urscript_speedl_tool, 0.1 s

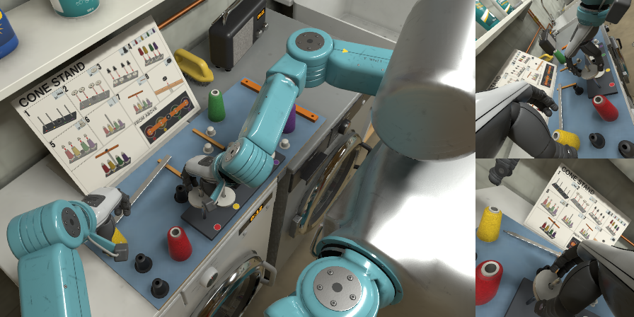R -84 728 459, -10 99 -6, -67 -2 75, 51, tips 15 13 124, 21 79 126, 4 80 125. L -221 646 332, 1 100 0, -6 0 -100, 66, tips 15 -6 124, 21 -87 126, 4 -87 125. Base. Camera 859, 0 79 61, 100 0 0

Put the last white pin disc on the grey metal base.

speedl(in_tool([-0.029, -0.010, 0.114, 0.00, 0.57, 0.00]), a=5) # right
rq_move(158) # right
set_thumb([0.000, 0.000, 0.000]) # right
set_index([0.000, 0.000, 0.000]) # right
set_middle([0.000, 0.000, 0.000]) # right
speedl(in_tool([0.000, 0.000, 0.000, 0.00, 0.00, 0.00]), a=5) # left
rq_move(80) # left
set_thumb([0.000, 0.000, 0.000]) # left
set_index([0.000, 0.000, 0.000]) # left
set_middle([0.000, 0.000, 0.000]) # left
set_base([0.000, 0.000, 0.00])
